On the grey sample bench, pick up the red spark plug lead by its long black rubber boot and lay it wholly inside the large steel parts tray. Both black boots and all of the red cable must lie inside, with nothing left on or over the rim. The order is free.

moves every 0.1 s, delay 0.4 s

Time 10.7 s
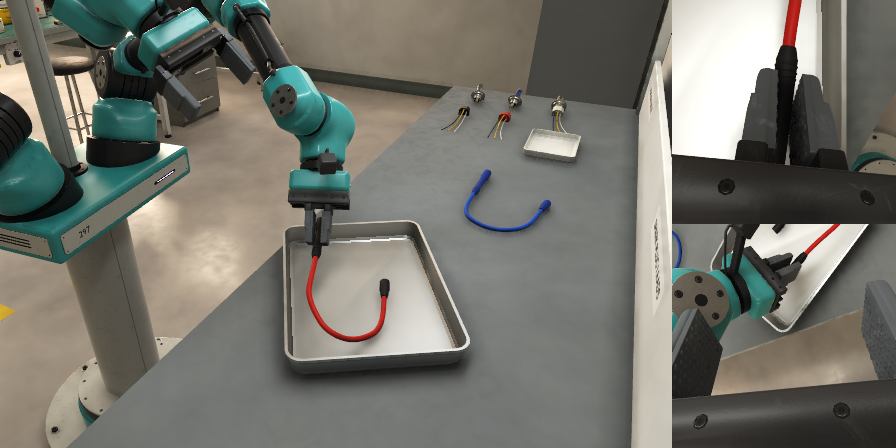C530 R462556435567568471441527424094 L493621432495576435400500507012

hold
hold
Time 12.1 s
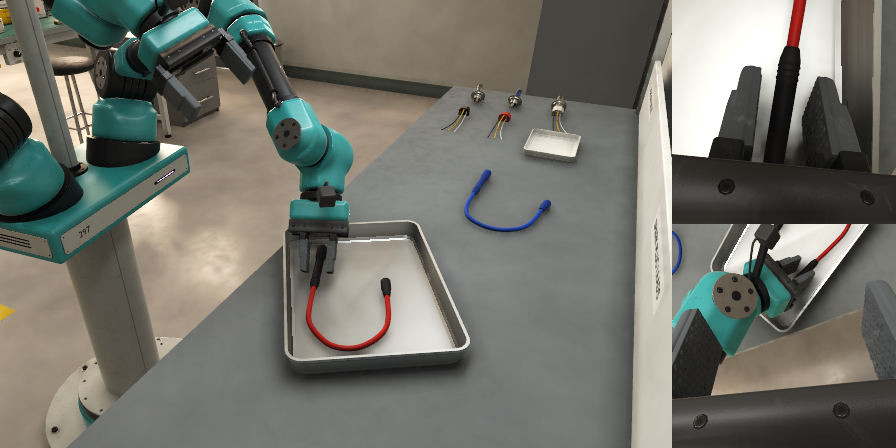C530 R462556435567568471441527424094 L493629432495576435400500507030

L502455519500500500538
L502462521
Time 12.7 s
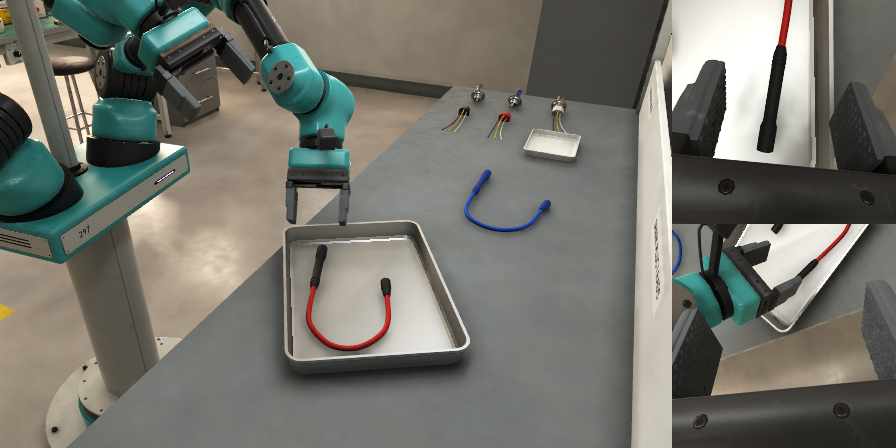C530 R462556435567568471441527424094 L493606437495576435400500507074

hold
hold
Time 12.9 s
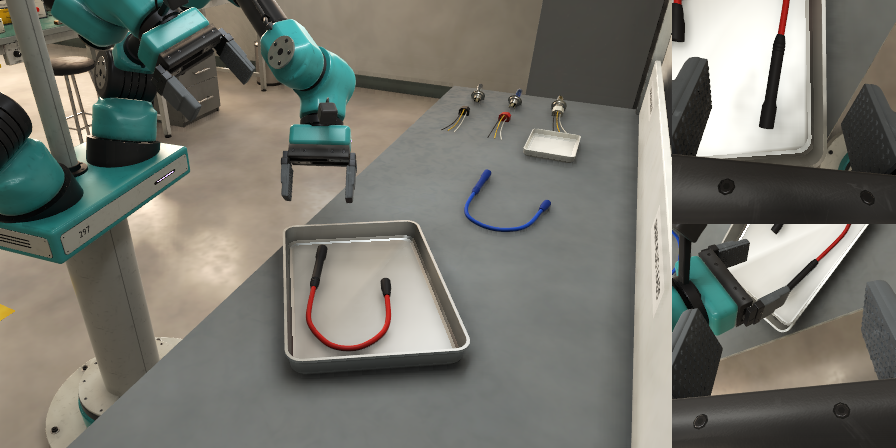C530 R462556435567568471441527424094 L493599442495576435400500507092

hold
hold
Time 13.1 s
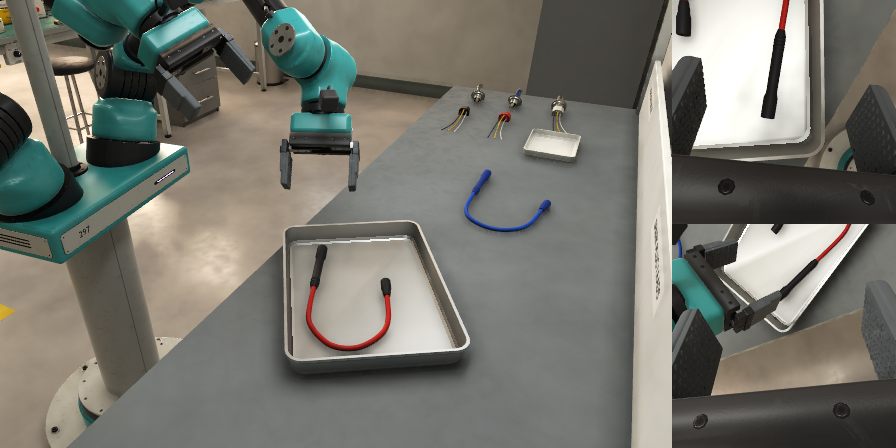C530 R461556435567568471441527424094 L493596443495576435400500507094

hold
hold
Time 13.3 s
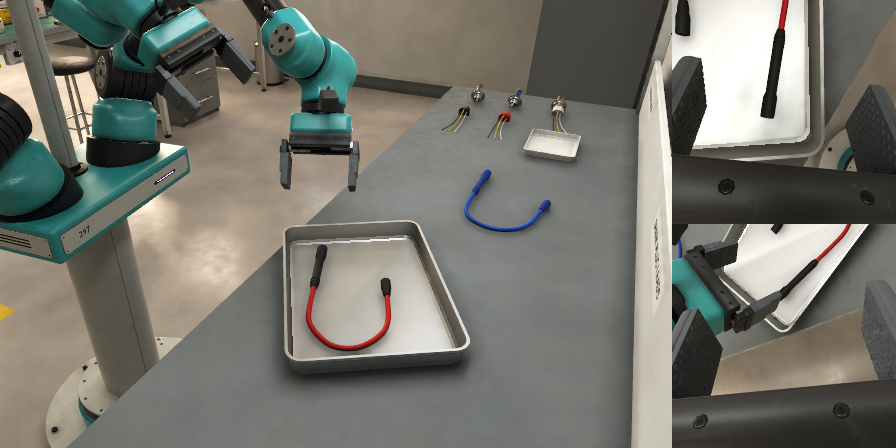C530 R461556435567568471441527424094 L493596443495576435400500507094

hold
hold
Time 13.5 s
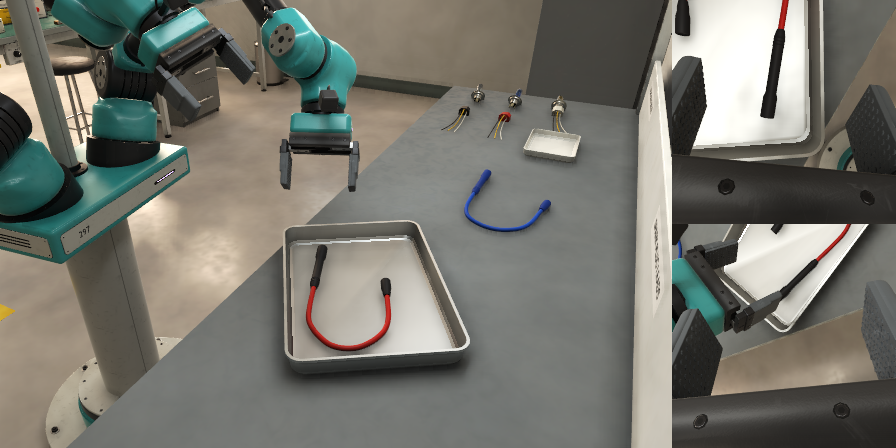C530 R461556435567568471441527424094 L493596443495576435400500507094

hold
hold
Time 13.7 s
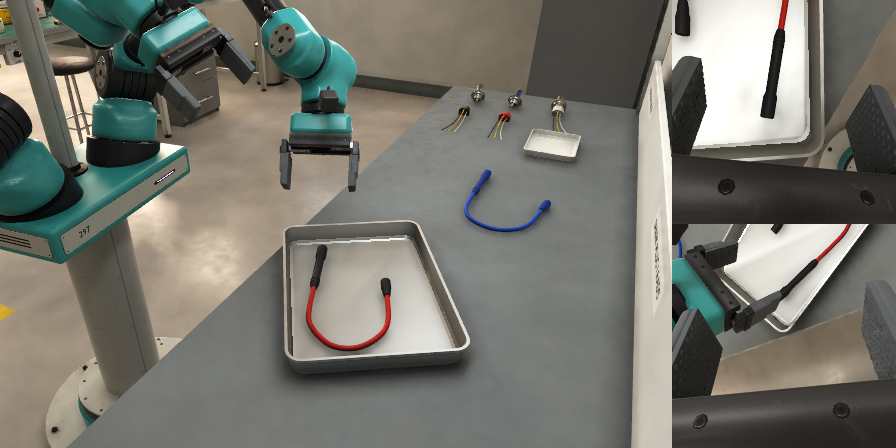C530 R461556435567568471441527424094 L493596443495576435400500507094

hold
hold
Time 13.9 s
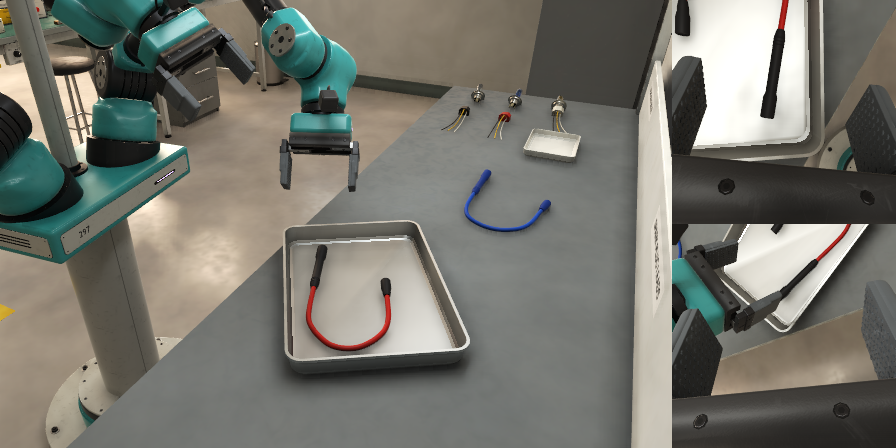C530 R462556435567568471441527424094 L493596443495576435400500507094

done
